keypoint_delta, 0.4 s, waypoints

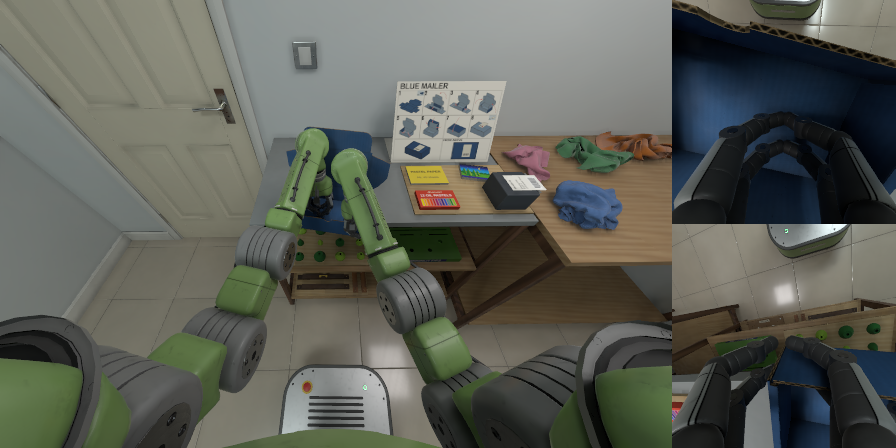R 84 572 420, 21 98 -1, -96 21 18, 7, tips 18 -13 144, 18 10 144, -18 19 145, -18 -12 145. L -53 588 524, 4 100 -1, -100 4 -2, 0, tips 18 5 144, 18 -4 145, -18 -5 145, -18 5 144. Base. Camera 1463, 0 79 62, 100 0 0

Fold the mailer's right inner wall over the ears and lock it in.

R499501502493501502506498499t500513495i500484492m500484494r500521489 L501520500498500496498500496t500479488i500532479m500532480r500470480 B500500500
